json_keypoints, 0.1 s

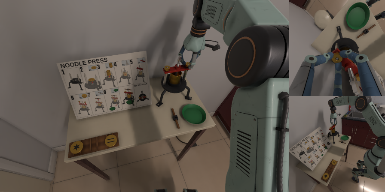R 593 -5 229, 0 0 -100, -49 87 0, 21, tips 0 -18 146, 19 6 146, -12 12 146. Base. Camera 50 210 653, 62 0 -78, 0 -100 0
{"arm": {"points": [592.8, -4.4, 348.5, 602.7, -22.5, 228.5, 582.7, 13.3, 228.5], "thumb": [0.0, -18.4, 146.1], "index": [19.0, 5.6, 145.9], "middle": [-12.4, 12.2, 145.6]}, "base": [0.0, 0.0, 0.000]}

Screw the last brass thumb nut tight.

{"arm": {"points": [591.8, -4.4, 349.6, 596.3, -16.9, 229.6, 587.0, 7.6, 229.5], "thumb": [0.0, 2.3, 135.3], "index": [-9.3, -2.8, 128.9], "middle": [6.6, -7.8, 129.6]}, "base": [-0.1, 0.0, 0.000]}
